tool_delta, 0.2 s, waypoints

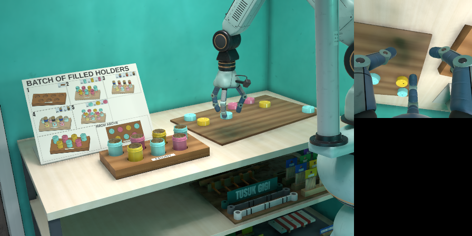R 153 489 1474, -1 100 0, -98 -1 -21, 67, tips 0 -42 146, 36 21 146, -36 21 147. Base. Camera 602, -2 33 95, 100 5 0

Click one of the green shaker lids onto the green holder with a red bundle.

R478448500501500501501t500500500i500500500m499500500 B500500500
